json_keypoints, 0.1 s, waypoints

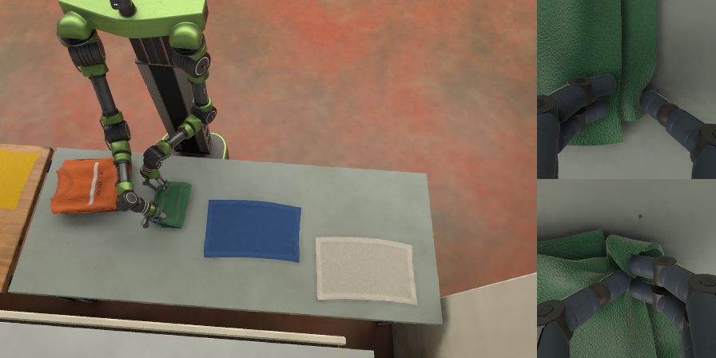R 612 59 824, 0 7 -100, 0 -100 -7, 0, tips 0 -6 141, 12 10 145, -12 9 145. L 453 23 822, 34 23 -91, 0 -97 -24, 22, tips 0 20 145, 12 -17 147, -12 -22 146. Base. Camera 1124 628 2599, -40 -3 -91, -10 99 2
{"right": {"points": [611.7, 50.2, 943.5, 612.0, 68.5, 824.5, 611.9, 48.5, 823.1], "thumb": [0.0, -5.8, 140.8], "index": [11.5, 9.7, 144.7], "middle": [-11.5, 9.0, 144.8]}, "left": {"points": [412.3, -4.0, 931.6, 453.0, 2.8, 816.9, 453.1, 43.8, 827.1], "thumb": [0.0, 19.9, 145.0], "index": [11.5, -17.1, 146.5], "middle": [-11.5, -21.9, 145.9]}, "base": [0.0, 0.0, 0.000]}

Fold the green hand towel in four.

{"right": {"points": [611.9, 51.1, 940.8, 612.3, 69.0, 821.7, 612.2, 49.1, 820.4], "thumb": [0.0, 8.0, 133.0], "index": [11.5, -5.7, 137.9], "middle": [-11.5, -5.3, 138.2]}, "left": {"points": [411.7, -1.3, 928.5, 452.6, 1.8, 813.3, 452.7, 48.2, 824.4], "thumb": [0.0, 23.9, 146.0], "index": [11.5, -23.1, 146.5], "middle": [-11.5, -22.9, 146.7]}, "base": [-0.7, 0.4, 0.000]}
